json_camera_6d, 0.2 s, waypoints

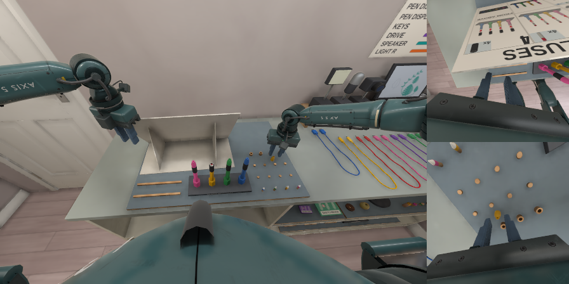R 279 51 644, 0 70 72, -98 -14 13, 28. L -271 -11 464, -1 69 72, 96 21 -19, 28. Base. Head -4 46. Camera 557, 0 -70 -71
{"right": {"position": [0.279, 0.051, 0.644], "rotation": [-0.191, 0.704, -0.685, -0.982, -0.136, 0.135], "gripper": 0.028}, "left": {"position": [-0.271, -0.011, 0.464], "rotation": [0.286, -0.688, 0.667, 0.958, 0.211, -0.193], "gripper": 0.028}, "base": [0.000, 0.000, 0.000], "head": [-0.077, 0.795]}

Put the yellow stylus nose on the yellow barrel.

{"right": {"position": [0.280, 0.064, 0.656], "rotation": [-0.191, 0.703, -0.685, -0.982, -0.135, 0.135], "gripper": 0.028}, "left": {"position": [-0.271, -0.011, 0.464], "rotation": [0.286, -0.688, 0.667, 0.958, 0.211, -0.193], "gripper": 0.028}, "base": [0.000, 0.000, 0.000], "head": [-0.075, 0.795]}
